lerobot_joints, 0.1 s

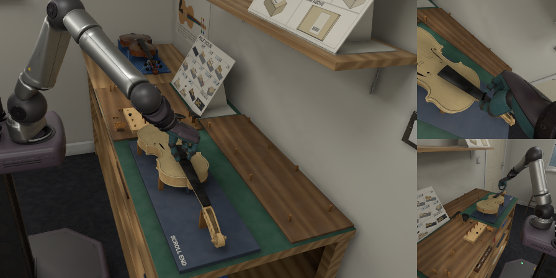R joints 28 29 -30 90 56 53 -83, 474 -343 175, 0 0 -100, 100 0 0, 10, tips 15 30 124, 15 65 125, 7 45 65, -10 42 58, -22 41 52. Torso joints 626. Base. Camera 169 -1175 775, 36 78 -52, 92 -37 8
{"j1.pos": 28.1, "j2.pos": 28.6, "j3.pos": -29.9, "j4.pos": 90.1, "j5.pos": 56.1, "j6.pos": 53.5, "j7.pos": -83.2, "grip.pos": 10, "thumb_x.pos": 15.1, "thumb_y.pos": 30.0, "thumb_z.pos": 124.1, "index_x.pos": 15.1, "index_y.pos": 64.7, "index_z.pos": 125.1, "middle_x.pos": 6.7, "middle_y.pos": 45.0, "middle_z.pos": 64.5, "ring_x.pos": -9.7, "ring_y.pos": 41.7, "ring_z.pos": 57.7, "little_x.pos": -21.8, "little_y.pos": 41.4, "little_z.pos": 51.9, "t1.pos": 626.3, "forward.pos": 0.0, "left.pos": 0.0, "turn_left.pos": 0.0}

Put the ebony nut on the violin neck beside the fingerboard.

{"j1.pos": 36.0, "j2.pos": 38.6, "j3.pos": -28.8, "j4.pos": 75.4, "j5.pos": 57.8, "j6.pos": 60.0, "j7.pos": -82.9, "grip.pos": 0, "thumb_x.pos": 15.9, "thumb_y.pos": 37.1, "thumb_z.pos": 122.4, "index_x.pos": 15.8, "index_y.pos": 57.5, "index_z.pos": 123.8, "middle_x.pos": 6.7, "middle_y.pos": 45.1, "middle_z.pos": 64.5, "ring_x.pos": -9.8, "ring_y.pos": 41.5, "ring_z.pos": 58.0, "little_x.pos": -21.4, "little_y.pos": 41.0, "little_z.pos": 52.1, "t1.pos": 626.2, "forward.pos": 0.0, "left.pos": -0.1, "turn_left.pos": 0.0}
